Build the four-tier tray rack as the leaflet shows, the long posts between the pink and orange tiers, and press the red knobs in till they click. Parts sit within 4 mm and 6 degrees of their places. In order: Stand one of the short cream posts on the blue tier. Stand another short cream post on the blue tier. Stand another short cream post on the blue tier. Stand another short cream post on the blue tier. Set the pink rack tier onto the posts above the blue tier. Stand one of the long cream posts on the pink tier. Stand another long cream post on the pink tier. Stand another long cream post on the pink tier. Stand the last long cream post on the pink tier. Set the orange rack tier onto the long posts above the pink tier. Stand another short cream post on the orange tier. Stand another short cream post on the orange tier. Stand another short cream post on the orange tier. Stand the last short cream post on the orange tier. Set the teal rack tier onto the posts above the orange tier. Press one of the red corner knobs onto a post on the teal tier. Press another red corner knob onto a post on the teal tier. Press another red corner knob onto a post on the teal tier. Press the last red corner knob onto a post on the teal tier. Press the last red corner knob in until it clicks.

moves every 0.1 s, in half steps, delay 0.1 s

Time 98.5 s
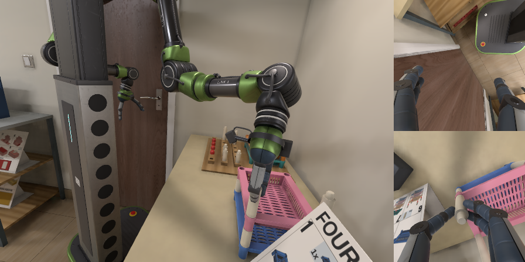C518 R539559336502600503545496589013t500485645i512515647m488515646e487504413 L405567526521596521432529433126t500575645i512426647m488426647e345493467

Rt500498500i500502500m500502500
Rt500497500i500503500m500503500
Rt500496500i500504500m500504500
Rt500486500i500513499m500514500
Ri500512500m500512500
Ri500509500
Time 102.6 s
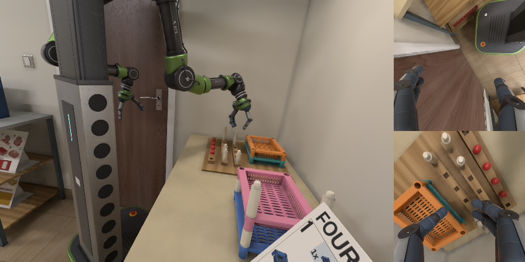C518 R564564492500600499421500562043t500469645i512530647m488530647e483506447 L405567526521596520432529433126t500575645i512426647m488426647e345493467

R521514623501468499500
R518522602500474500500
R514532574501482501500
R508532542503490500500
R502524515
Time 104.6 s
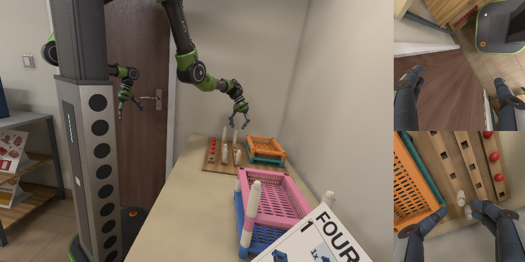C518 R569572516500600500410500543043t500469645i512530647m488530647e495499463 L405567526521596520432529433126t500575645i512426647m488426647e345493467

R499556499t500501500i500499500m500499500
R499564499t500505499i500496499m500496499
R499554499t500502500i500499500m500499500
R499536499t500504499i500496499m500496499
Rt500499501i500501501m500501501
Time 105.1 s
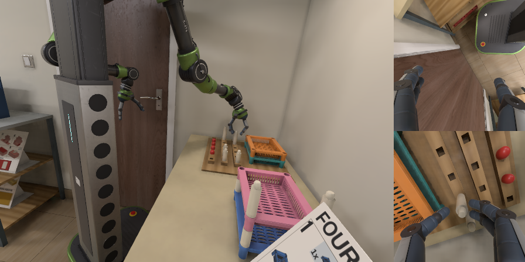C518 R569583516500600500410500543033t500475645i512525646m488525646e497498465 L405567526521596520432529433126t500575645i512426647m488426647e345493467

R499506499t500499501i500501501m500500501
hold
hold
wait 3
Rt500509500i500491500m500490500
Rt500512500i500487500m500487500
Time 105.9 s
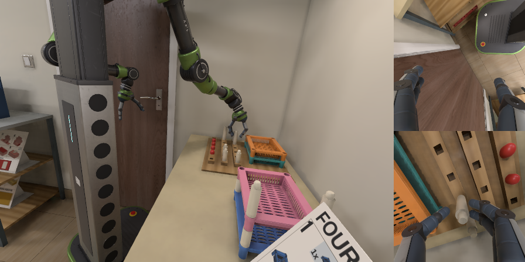C518 R569585516500600500410500543034t500474646i512526647m488525647e498497466 L405567526521596520432529433126t500575645i512426647m488426647e345493467

Rt500512500i500487500m500487500
Rt500504499i500496499m500496499
R499498499t500509495i500492496m500492496
Rt500517492i500487494m500487494
R499488499t500520491i500485494m500484493
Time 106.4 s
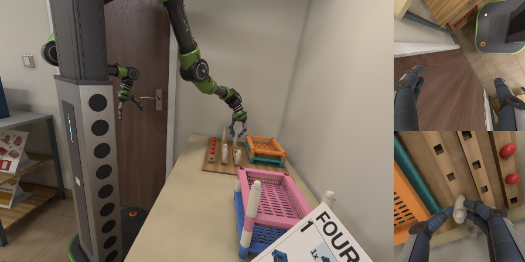C518 R569585516500600500410500543015t500483645i512516647m488515647e498497466 L405567526521596520432529433126t500575645i512426647m488426647e345493467

R500470500501498501500t500519491i500485493
R499452483503500500500i500484493m500484493
R500444452500504500500
R500444416500508500500i500483493
R504448391500510500500
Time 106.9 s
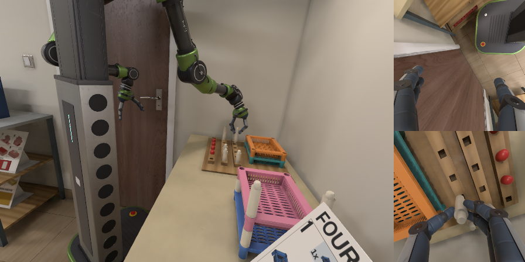C518 R569579513500600501410500544012t500486644i512515646m488514646e495500462 L405567527521596520432529433126t500575645i512426647m488426647e345493467

R505456375500510500500
R508460368500510500500
R510462366500510500500
R511462368499510501500
R511464368497510500500
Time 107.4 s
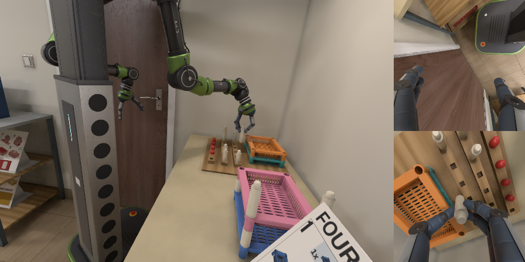C518 R571569488500600501414499550012t500486644i512515646m488514646e485506447 L405567526521596520432529433126t500575645i512426647m488426647e345493467

R511464368499510499500
R514464368499510499500
R515464366499512499500
R515466366499512501500
R515468366499510501500
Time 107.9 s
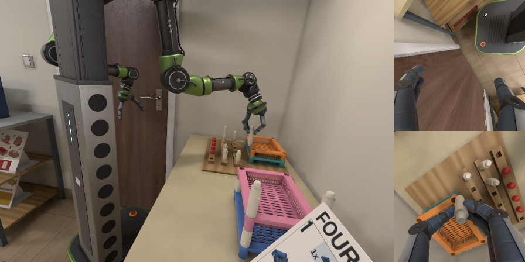C518 R574561459500600501418499557012t500486644i512515646m488514646e479508438 L405567526521596520432529433126t500575645i512426647m488426647e345493467

R517468367499510499500
R517468367499510499500
R517468367499510499500
R517470367497510500500
R517472367499510499500
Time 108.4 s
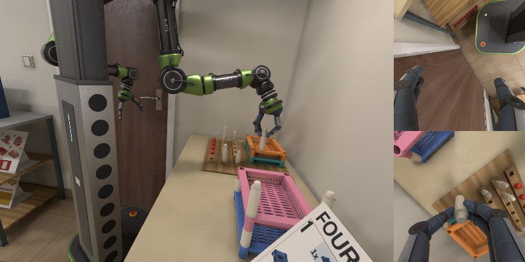C518 R578554430500600501422499563011t500486644i512515646m488514646e479508434 L405567526521596520432529433126t500575645i512426647m488426647e345493467

R518474366499512499500
R518476366499512499500
R518478366499510501500
R516486377499510501500
R513504396499508499500
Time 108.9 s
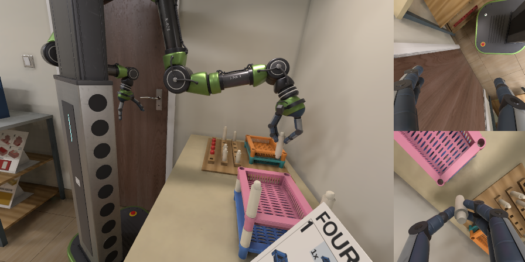C518 R582549401500600501428499569011t500486644i512515646m488514646e486506430 L405567526521596520432529433126t500575645i512426647m488426647e345493467

R509518427499506499500
R503522460t500517493
R501516484
hold
R499502501
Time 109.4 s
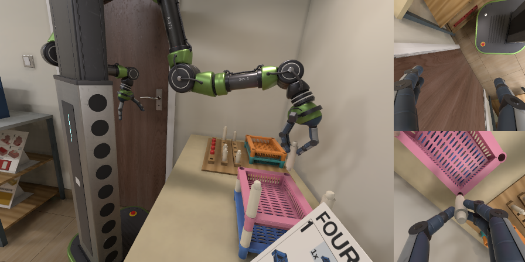C518 R585552386500600501431499572012t500486644i512515646m488513646e491505425 L405567526521596521432529433126t500575645i512426647m488426647e345493467

hold
hold
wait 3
R497498503
hold
hold
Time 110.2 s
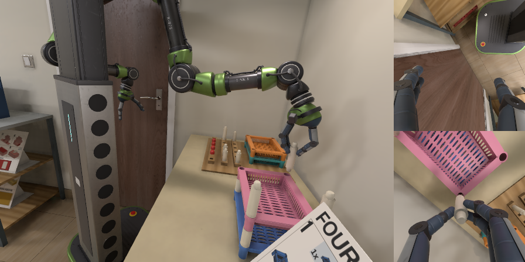C518 R585552386500600500431500572012t500486644i512515646m488513646e491505426 L405567526521596521432529433126t500575645i512426647m488426647e345493467

hold
R499506501500500503500
R499516501499500504500
R499524501499500504500
R499530501
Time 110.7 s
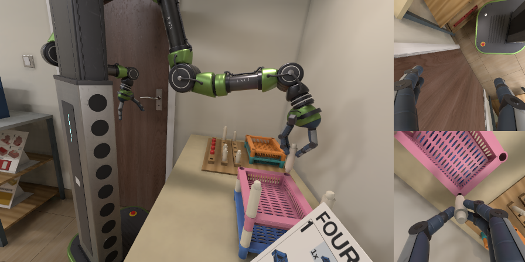C518 R585555386498600500431499572012t500486644i512515646m488513646e491505426 L405567526521596521432529433126t500575645i512426647m488426647e345493467

R497530500
R497528500
hold
R497508500
hold
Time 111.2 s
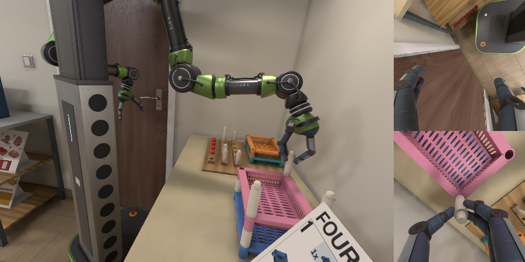C518 R585560386498600500431498572012t500486644i512515646m488513646e492505426 L405567526521596521432529433126t500575645i512426647m488426647e345493467

hold
Rt500513495i500486495m500488495
Rt500504499i500495499m500496499
Rt500499500i500501500m500501500
Rt500498500i500502500m500502500
Rt500497500i500503500m500503500
Rt500496500i500504500m500504500
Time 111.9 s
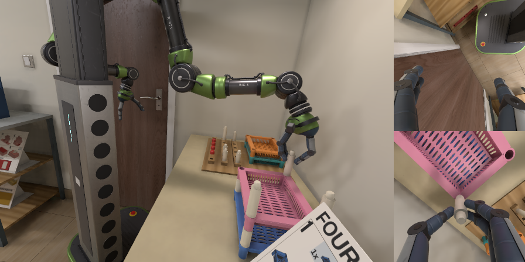C518 R584560386498600500431498572016t500483645i512518647m488515646e491505426 L405567526521596520432529433126t500575645i512426647m488426647e345493467

Rt500486501i500512500m500515500
Rt500488501m500513500
hold
hold
Rt500498500
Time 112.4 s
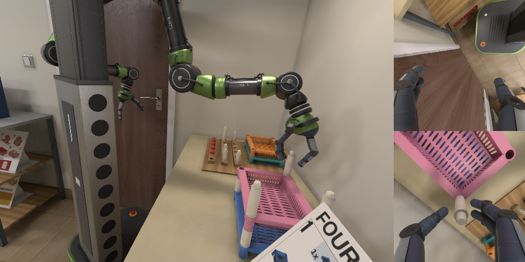C518 R584560386498600500431498572042t500470645i512529647m488529647e491505426 L405567526521596521432529433126t500575645i512426647m488426647e345493467

hold
R499494501
R499474501
R497450503
R495430517500498500500
R492424536500496500500
R486446573500492500500
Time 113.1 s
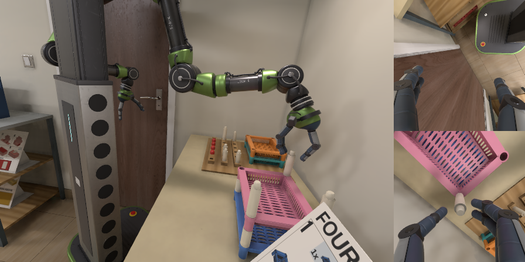C518 R584553387498600500430499572044t500469645i512530647m488530647e491505426 L405567526521596521432529433126t500575645i512426647m488426647e345493467

R479474605500488500500
R474498625500486500500
R472508630500484500500
R469512633501484501500
R468514632503484500500
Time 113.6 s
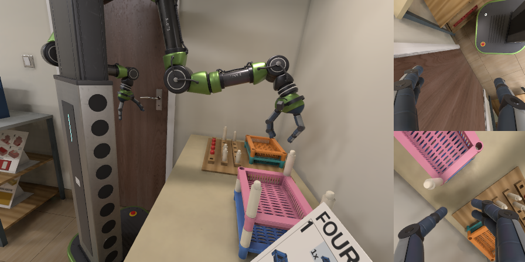C518 R581547408498600499425499566044t500469645i512530647m488530647e484507431 L405567526521596521432529433126t500575645i512426647m488426647e345493467

R469516631503484500500
R469518631501484499500
R469518631500484500500
R469518631501484499500
R469520631503484500500
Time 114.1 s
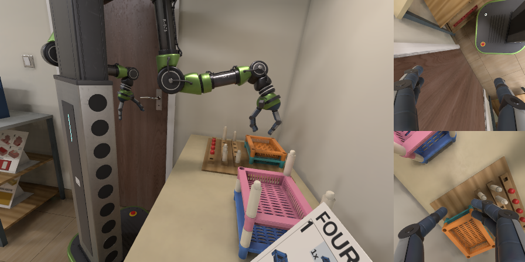C518 R574551437499600499417500556044t500469645i512530647m488530647e476508435 L405567526521596521432529433126t500575645i512426647m488426647e345493467

R469520631503484500500
R470520632503484500500
R470520632501484501500
R472520630501484501500
R470518629501484499500
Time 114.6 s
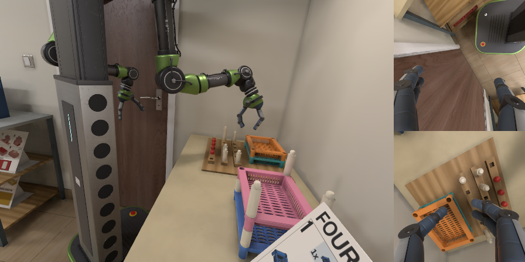C518 R568556466499600499411500546044t500469645i512530647m488530647e475508438 L405567526521596520432529433126t500575645i512426647m488426647e345493467

R472518630501484499500
R472520630503486500500
R472520630501486501500
R472520630503484500500
R473518632501484499500
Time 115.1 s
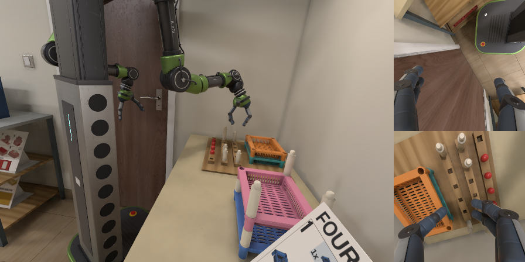C518 R562560494499600499406500535044t500469645i512530647m488530647e480507445 L405567526521596520432529433126t500575645i512426647m488426647e345493467

R475518630503484500500
R476518632503484500500
R477520627503484500500
R480528609501486499500
R483536582500490500500
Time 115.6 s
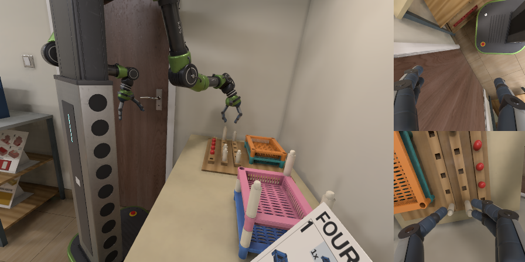C518 R557565523500600500403500524044t500469645i512530647m488530647e487503459 L405567527521596520432529433126t500575645i512426647m488426647e345493467

R490534547
R494526522
R497514506
R499506499
hold
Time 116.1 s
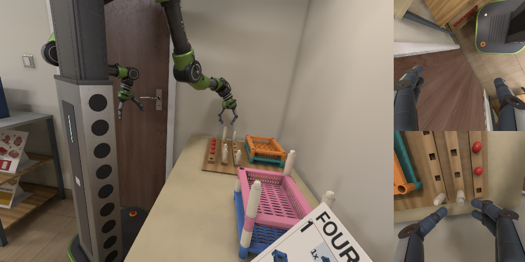C518 R555571534500600499402500519044t500469645i512530647m488530647e490499468 L405567527521596520432529433126t500575645i512426647m488426647e345493467

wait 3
R500500497
hold
hold
R500516497t500501500i500499500m500499500
R500536497t500507499i500495499m500495499
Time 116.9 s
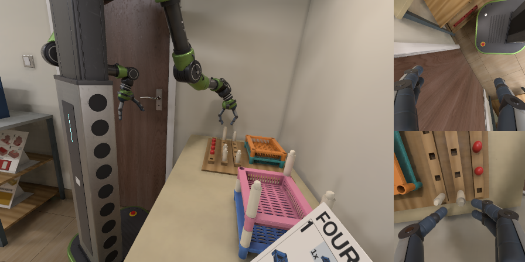C518 R555572534500600500402500519044t500469645i512530647m488530647e490499468 L405567527521596520432529433126t500575645i512426647m488426647e345493467

R500556497501498499500t500503500i500496500m500497500
R500564497503498500500t500505499i500495499m500496499
R499554499t500512497i500490498m500490498
R499536499t500502500i500498500m500499500
R499516499t500506498i500495499m500495499
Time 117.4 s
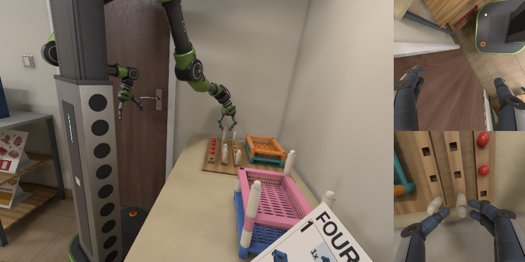C518 R555583534500600500402500519031t500476644i512523646m488524646e492497470 L405567527521596520432529433126t500575645i512426647m488426647e345493467

Rt500494502i500504501m500503501
hold
Rm500503501
hold
hold
